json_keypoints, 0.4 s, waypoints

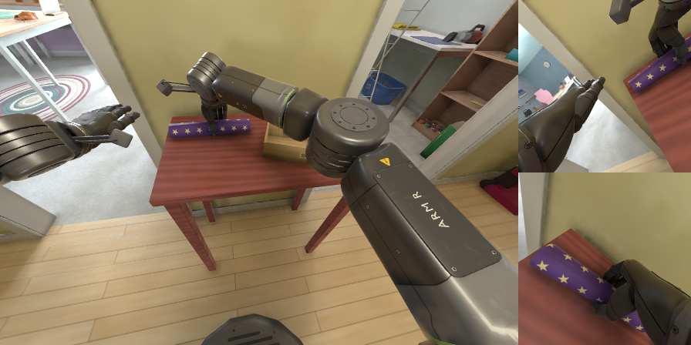R 749 36 22, 0 0 -100, 100 4 0, 38, tips 15 21 124, 21 74 125, 4 74 125, -13 74 122, -27 77 110. L 632 251 59, 39 2 -92, -92 -4 -39, 29, tips 56 -104 74, 26 -143 97, 5 -153 102, -17 -145 98, -40 -123 85. Base. Head -10 32. Camera 230 -14 367, 64 -15 -75, -17 -98 5
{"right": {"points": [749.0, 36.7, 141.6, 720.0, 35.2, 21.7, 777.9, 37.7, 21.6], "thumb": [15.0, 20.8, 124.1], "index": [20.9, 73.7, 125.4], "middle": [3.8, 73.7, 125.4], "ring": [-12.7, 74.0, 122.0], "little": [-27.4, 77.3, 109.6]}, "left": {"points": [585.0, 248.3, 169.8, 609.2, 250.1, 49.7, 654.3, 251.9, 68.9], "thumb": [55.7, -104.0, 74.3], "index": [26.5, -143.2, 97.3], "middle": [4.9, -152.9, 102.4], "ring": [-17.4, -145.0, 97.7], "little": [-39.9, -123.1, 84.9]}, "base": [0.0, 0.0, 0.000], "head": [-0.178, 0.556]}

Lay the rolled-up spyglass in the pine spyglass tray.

{"right": {"points": [748.7, 36.9, 142.5, 727.7, 35.8, 22.6, 769.4, 37.6, 22.5], "thumb": [16.2, 39.5, 120.5], "index": [20.9, 62.0, 123.6], "middle": [3.8, 67.3, 124.5], "ring": [-12.7, 67.4, 121.2], "little": [-27.7, 69.4, 109.6]}, "left": {"points": [584.9, 248.2, 169.9, 608.9, 250.0, 49.8, 654.3, 251.8, 69.0], "thumb": [55.6, -104.1, 74.3], "index": [26.7, -143.4, 96.7], "middle": [4.9, -153.0, 102.3], "ring": [-17.4, -144.8, 97.0], "little": [-40.0, -123.4, 84.6]}, "base": [0.0, 0.1, 0.000]}
